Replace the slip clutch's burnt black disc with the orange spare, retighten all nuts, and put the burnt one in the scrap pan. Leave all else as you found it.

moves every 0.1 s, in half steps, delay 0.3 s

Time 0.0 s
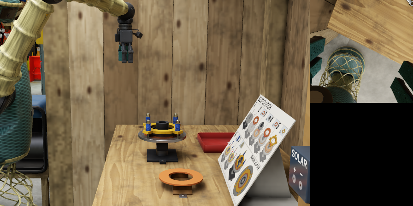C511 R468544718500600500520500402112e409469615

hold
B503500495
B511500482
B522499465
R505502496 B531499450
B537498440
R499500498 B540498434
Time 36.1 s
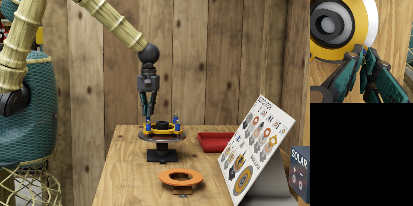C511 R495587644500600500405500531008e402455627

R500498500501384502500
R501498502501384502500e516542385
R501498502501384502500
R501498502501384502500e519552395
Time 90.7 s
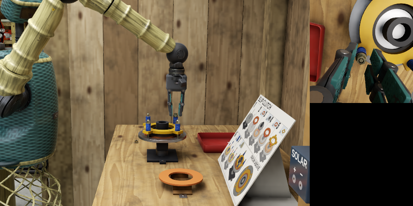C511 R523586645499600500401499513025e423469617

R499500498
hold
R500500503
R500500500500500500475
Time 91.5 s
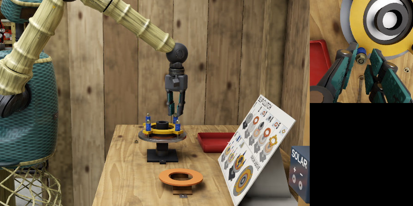C511 R523586645500600500407500536017e422467625

hold
R500498503500482500500
R500498503500440500500
R500498503501406502500e508522421
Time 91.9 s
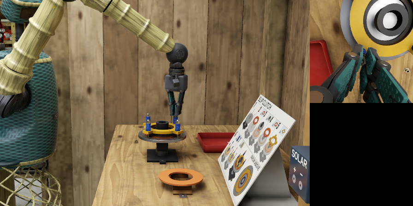C511 R523586645500600500407500536008e422467625

R500498503501392502500
R500496503501390502500e511534410
R500496503501388502500
R500496503503388500500e513542414
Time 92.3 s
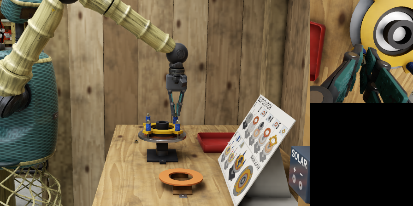C511 R523586645500600499401500489008e423469617

R500496503503390500500
R500494503501390502500e513548424
R500494503501390502500
R500494503503390500500
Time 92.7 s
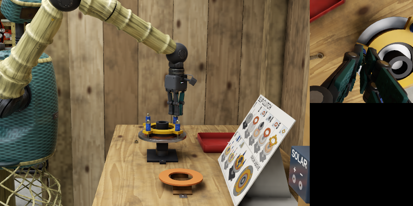C511 R523586645500600499441499419008e425476599

R500494503503390500500e514550440
R500492503501390502500
R500492503501392502500e513550451
R500492503501390502500e514550456
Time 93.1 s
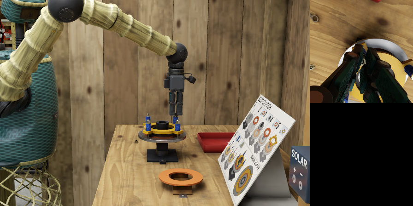C511 R523586645501600499519499402008e428486586

R500492503501390502500e512548460
R500492503501392502500e512544465
R500490503501392502500e512542468
R500490503501390502500e510540472
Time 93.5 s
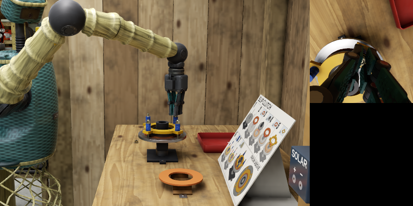C511 R523586645500600499585500447008e431496575

R500490503502390499500e510540475
R500490503502390499500e509538476
R500488503501390502500e510536481
R500488503500390500500e510536481
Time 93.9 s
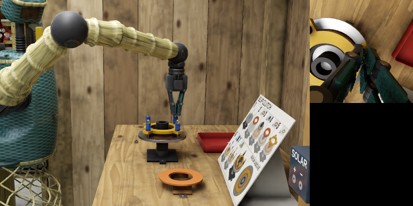C511 R523586645500600500597500525008e433505568

R500488503502394499500e510532484
R500488503503406500500e507526486
R500492503500434500500e505518493
R501502502500464500500
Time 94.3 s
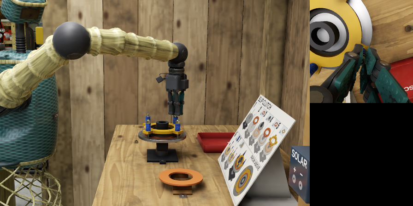C511 R523586645500600499548501588008e436514564

R501502502500484500500
hold
R498500501500500500500
hold
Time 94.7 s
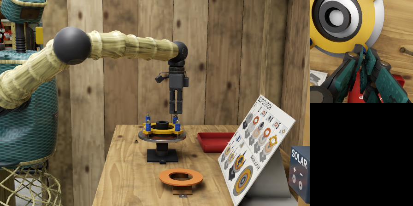C511 R523585645500600500508500600008e437518562

R497494503500504500500
R491472505500512500500
R479458513500528500500
R456468523500556500500e479466503
R440486529500578500500e473462503
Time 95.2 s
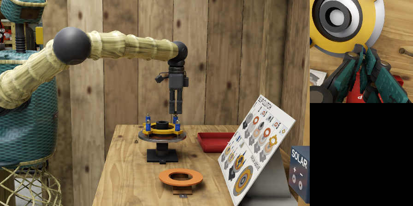C511 R523585645500600500508500600008e437518562

R434500531500590500500e471458504
R434506534501592502500e473456508
R434512534501592502500e472454511
R433518533501592502500e471454515
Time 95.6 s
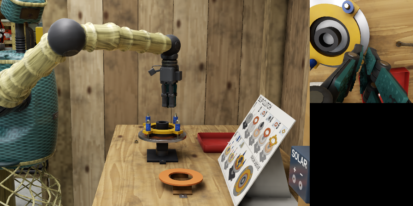C511 R515579649501600500545500589008e432510562

R431522531501592502500e472452519
R433528533500592500500e476454524
R433536533500594500500e478452530
R433546533501592502500e482452537
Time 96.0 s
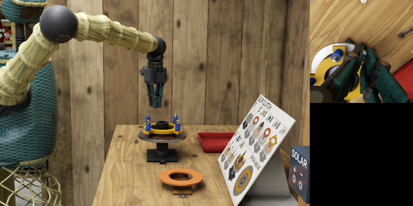C511 R500581656501600500591499541008e426500565

R434556531501590502500e486452544
R434568531500590500500e494454556
R441584530500584500500e506460564
R447600528500574500500e522470574
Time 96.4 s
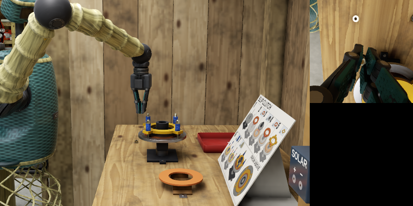C511 R486589663501600500596500473008e420490571

R463606519501550502500e538490568
R477600510501530502500e545504557
R490574504502514499500e539512538
R496550501502506499500
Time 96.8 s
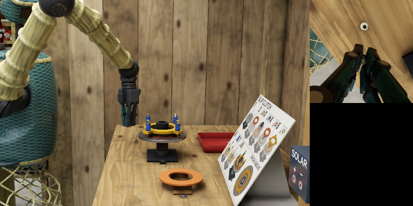C511 R473607670500600499563499423008e422481586

R498524501
R500508500500500500518
hold
hold
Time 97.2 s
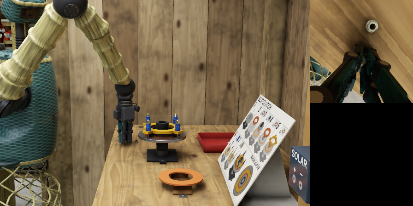C511 R470624671500600500551500414008e430483594

hold
hold
hold
hold
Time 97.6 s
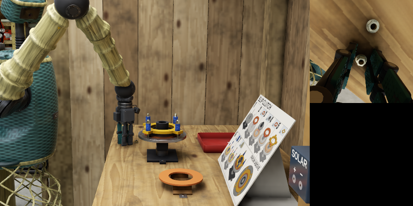C511 R470625671500600500551500414026e431483595

hold
R500498500
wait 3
R500472500
R502442496500504500500
R504412489500514500500e443472465
R510396481500528500500e429468461
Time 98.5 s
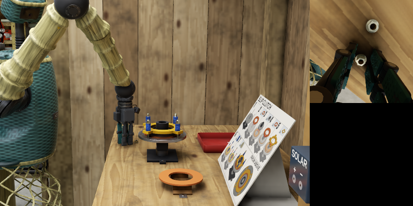C511 R470625671500600500551500414026e431483595

R518390466500550500500e418460468
R523392450498570501500e413456480
R531402435498592501500e412452494
R536414426498606501500e419452510
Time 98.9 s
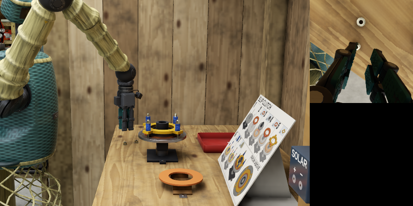C511 R472605667500600500537500407026e419477588

R539430420498614501500e429452525
R539444417498616501500e442454540
R541456416497616500500e456458552
R541464419497616500500e468462560
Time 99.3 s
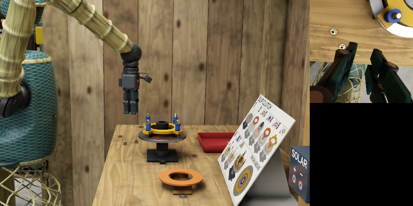C511 R478585653500600501469501405026e400467586

R539474420497614500500e482468567
R539484417497614500500e494472572
R538498419497612500500e511480573
R537510424497606500500e524488570
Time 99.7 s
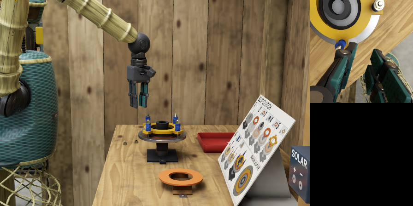C511 R487576635500600501408500462026e390459595

R526528448497574500500
R513540472499538498500
R504530489499516498500
hold
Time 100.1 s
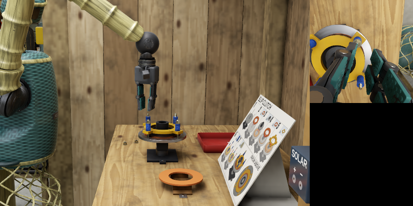C511 R495576619499600501408499539026e392455609

hold
hold
R501514502500498500500
R503528503500496500500
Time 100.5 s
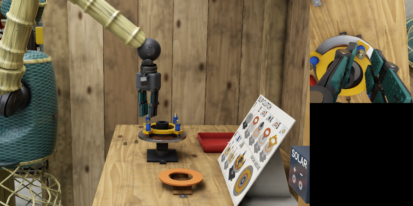C511 R496581616500600500413500549026e396456613

R501530502
R501524502
R498512501
hold
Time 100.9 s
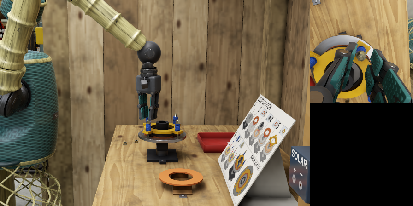C511 R496585617500600500412500548026e398456613

hold
R500500500500500500474
hold
hold
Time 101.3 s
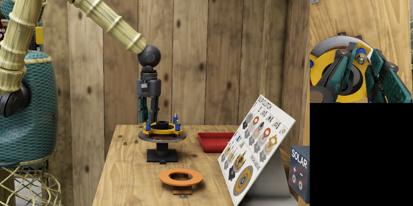C511 R496587617500600500412500547026e400457613

hold
hold
R500498503
hold
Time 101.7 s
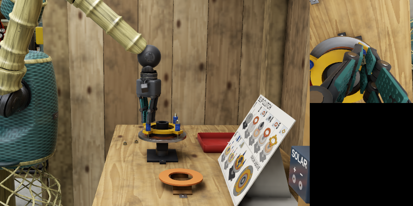C511 R496587616500600500412500548008e400457613

hold
R500498503500454500500e495510449
R500498503500408500500
R500498503503388500500e491534390
R500498503503386500500e493542386
R500498503503386500500
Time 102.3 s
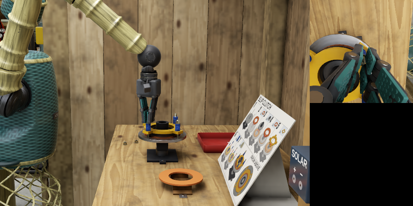C511 R496587616500600499404500527008e400458610

R500496503503386500500e498552395
R501496502501386502500
R501496502501386502500e505562405
R503496503501388502500
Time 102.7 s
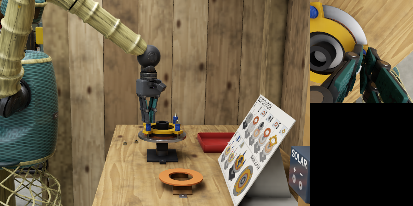C511 R496587616500600499415500447008e398465588

R501496502503386500500e505562421
R501496502503386500500e506562428
R501496502501388502500e507562435
R501496502501388502500
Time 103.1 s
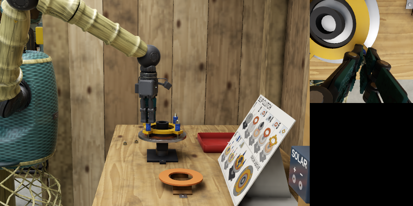C511 R496587616500600499484499401008e399477570

R501496502501388502500e509556450
R501496502501388502500
R501496502501388502500e510550460
R501496502500390500500
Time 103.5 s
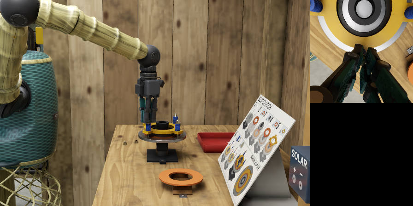C511 R496587616500600499563500422008e400489556

R501496502500392500500e508546469
R501496502500392500500
R501496502501392502500
R501496502501392502500e510538478
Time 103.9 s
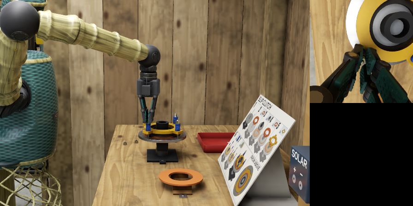C511 R496587616500600500600500493008e402499548

R501496502500394500500
R501496502500394500500e507534481
R501494502501394502500
R501494502501414502500
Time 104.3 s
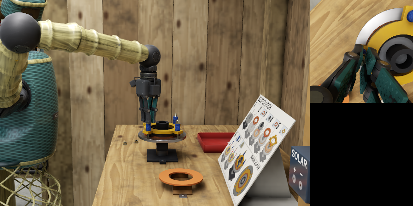C511 R496587616500600500574500567008e404508543

R501496502500446500517e505518493
R501496502500474500500
R501496502500490500500
hold
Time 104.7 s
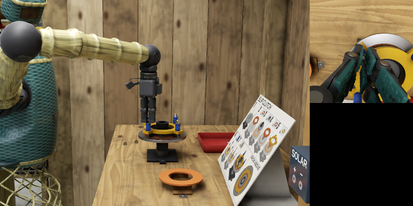C511 R496587616500600500515500599008e405514539

hold
R498500501500528500500
R500500500500570500500
R500498503500598500500e494474511
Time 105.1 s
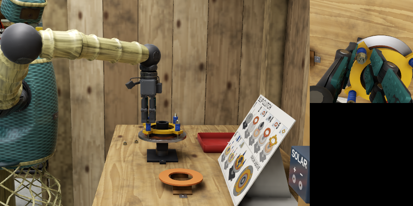C511 R496587616500600500507500600025e405516539

R500498503500606500500
R500500500500606500500
R500498500500606500500e492466518
R500498503499606498500
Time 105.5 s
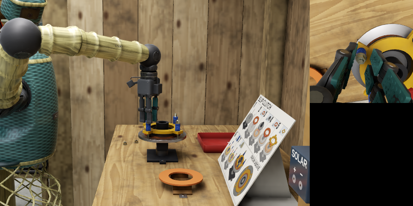C511 R496587617500600500557500582025e404512541

R500500503499608498500e493462522
R498498501500610500500
R500498500500612500500e491458529
R500498500500612500500
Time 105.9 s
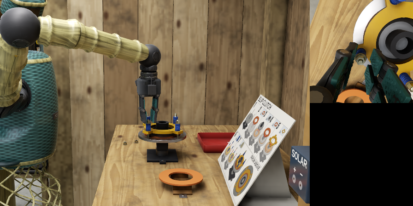C511 R496587617500600500599500516025e403504545

R500498503500610500500e492454536
R498498501499610498500
R500500500499612498500e493448546
R501498502500614500500
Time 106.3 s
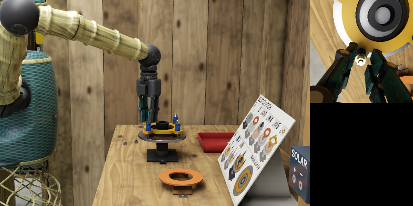C511 R496587616500600500578500438025e401495551

R501498502500616500500e493444559
R498500501500618500500
R498500501500618500500e494444572
R498498501500616500500
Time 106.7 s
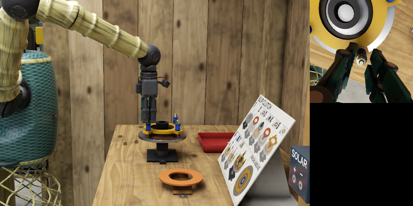C511 R496587616500600500506500400025e399484561

R500498500500616500500e497446588
R498498501498616501500e501450592
R500498503498616501500
R501500502499616498500e505456602
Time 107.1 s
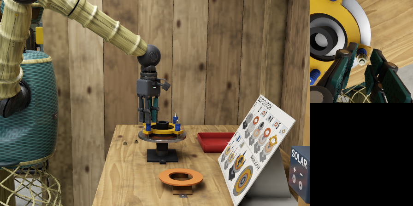C511 R496587616500600500427500432025e398472577

R500500500499616498500
R497500500500614500500e507470605
R500500500500582500500
R501498502500536500500
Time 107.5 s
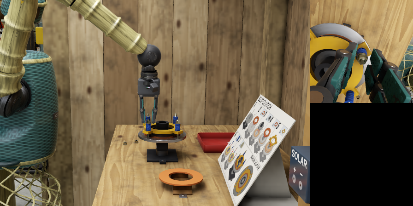C511 R496587617500600500401500513025e399461598

hold
R499500498
R498500501498498501475
hold
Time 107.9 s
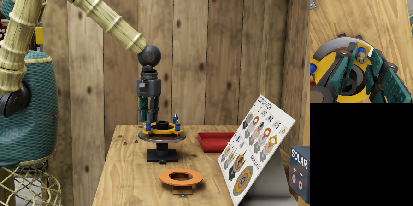C511 R496587617500600500418500557025e400457614

hold
hold
hold
R500500503500466500500
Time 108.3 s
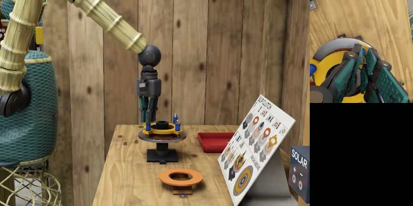C511 R496587616499600500418500557009e400457614

R500498503502420499500e491520417
R500498503502392499500
R500498503503384500500e492538385
R500498503503384500500e496546386
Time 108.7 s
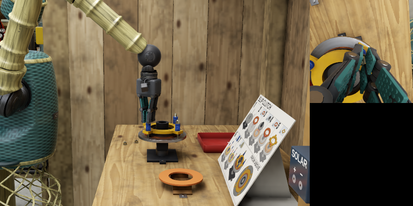C511 R496587616500600499409500541008e400457612

R500498503503386500500e497552391
R500498503503386500500
R501498502501384502500e503560404
R503498503501384502500
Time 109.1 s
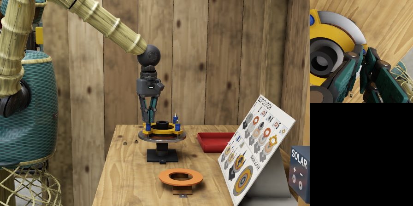C511 R496587616500600499409500459008e398464590

R501498502501386502500e507562417
R501498502503384500500
R501498502503384500500e507564432
R501496502501386502500
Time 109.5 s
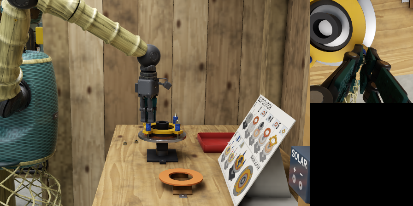C511 R496587616500600499471499404008e398476571

R501496502501386502500e510558448
R503496503501386502500
R501496502501390502500e510552460
R501496502500392500500
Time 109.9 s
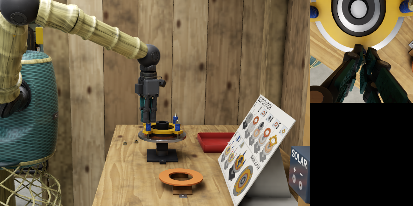C511 R496587616500600499554499416008e400488557

R501496502500390500500e508548466
R501496502500392500500
R501496502501390502500
R501496502500390500500e509540476
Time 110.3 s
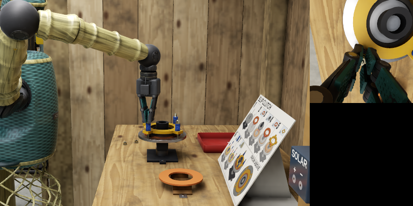C511 R496587616500600500598500482008e402499548

R501496502500390500500
R501496502501392502500
R501496502501394502500e508534482
R501496502500404500500
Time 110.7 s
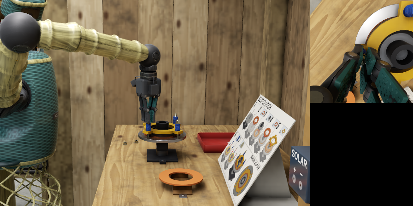C511 R496587616500600500580500560008e403508543

R501496502500432500500
R501496502500462500517
R501496502500484500500
hold
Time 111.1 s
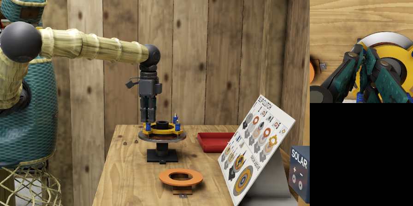C511 R496587616500600500519500598008e405514539

hold
R500500503500510500500
R500500503500548500500e497494503
R498500501500586500500
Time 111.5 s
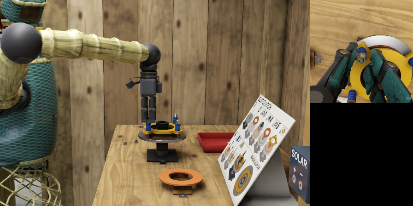C511 R496586616500600500508500600025e405515539

R500500500500604500500
R501498502502606499500e492468515
R500498503500606500500
R498500501500606500500e493468517
